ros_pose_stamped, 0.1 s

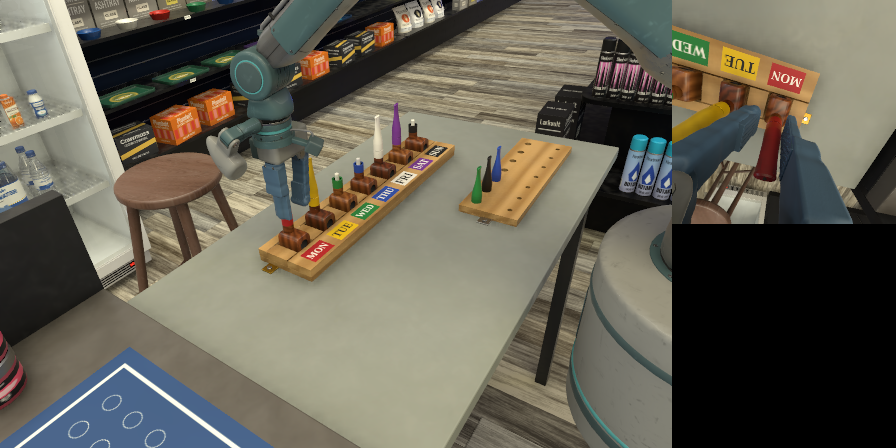R 599 294 103, -1 0 -100, -29 96 1, 31. Base. Camera -75 642 559, 69 -47 -55, -60 -80 -8
pose: {position: {x: 0.5993, y: 0.2943, z: 0.1034}, orientation: {x: 0.145, y: -0.989, z: -0.002, w: 0.004}}
gripper: {position: 0.0305}
base: {forward: 0.0000, left: 0.0000, turn_left: 0.000}

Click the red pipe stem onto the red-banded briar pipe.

pose: {position: {x: 0.5665, y: 0.2724, z: 0.1180}, orientation: {x: 0.145, y: -0.989, z: -0.002, w: 0.003}}
base: {forward: 0.0001, left: 0.0000, turn_left: 0.000}
